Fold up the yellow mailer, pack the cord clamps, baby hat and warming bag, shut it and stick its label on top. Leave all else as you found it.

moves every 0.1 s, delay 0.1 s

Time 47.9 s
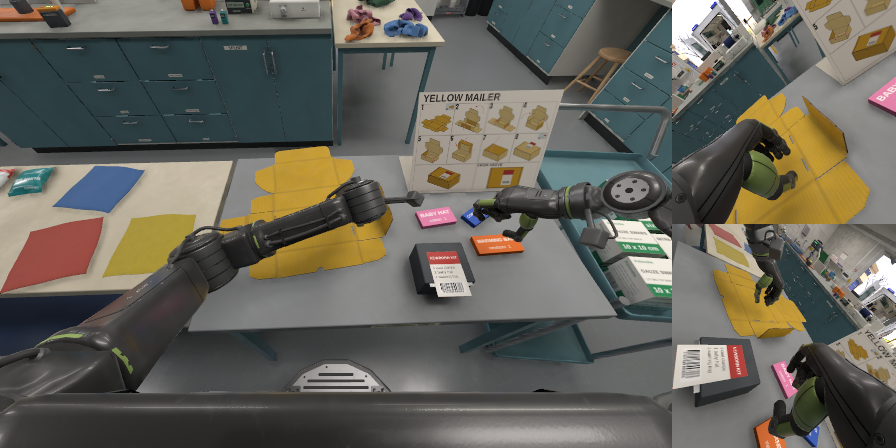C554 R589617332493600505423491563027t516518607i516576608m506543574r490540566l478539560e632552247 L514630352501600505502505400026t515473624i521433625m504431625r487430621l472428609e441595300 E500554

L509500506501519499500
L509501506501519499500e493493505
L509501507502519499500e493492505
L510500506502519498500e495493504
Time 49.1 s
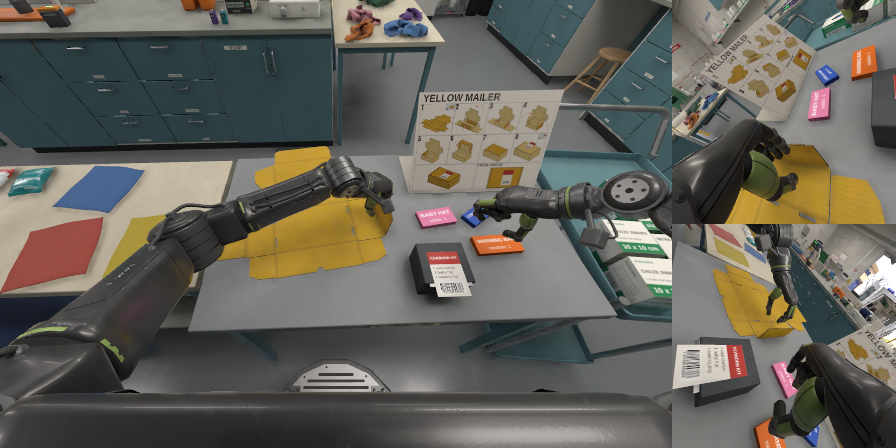C554 R589617332493600505423491563027t516518607i516576608m506543574r490540566l478539560e632552247 L527632362510599505426511433029t515475624i521431625m504431625r487430621l472428609e438586306 E500554

L510500506502519499500
L509501506501519499500
L509501505501519499500
L507504504501515499500
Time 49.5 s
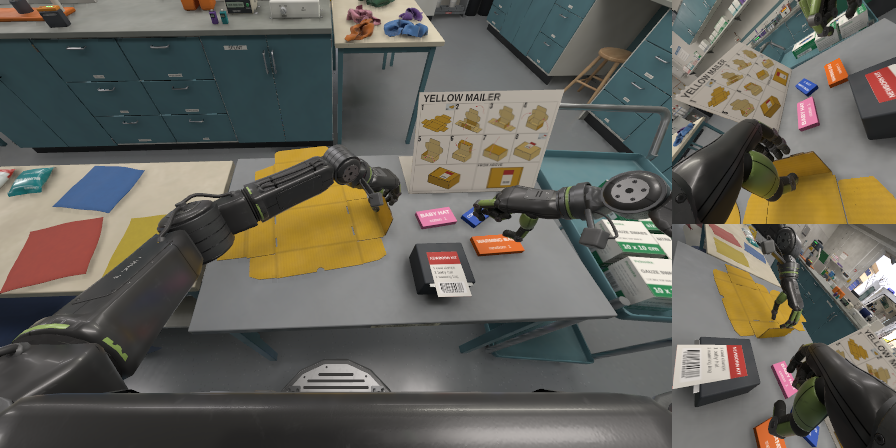C554 R589617332493600505423491563027t516518607i516576608m506543574r490540566l478539560e632552247 L531633365512599504411512456029t515475624i521431625m504431625r487430621l472428609e445583308 E500554

L504508502501511499500
L501514500501506499500
L499517499e507501499
L497519498e505500501
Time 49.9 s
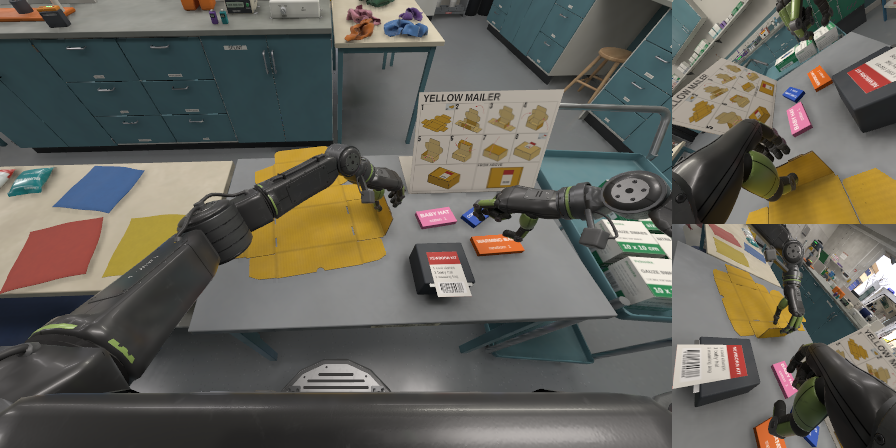C554 R588617332493600505423491563027t516518607i516576608m506543574r490540566l478539560e632552247 L533638366513599503406514469029t515475624i521431625m504431625r487430621l472428609e450584307 E500554

L497517499e505500500
L498511498e505500500
Le504499501
hold
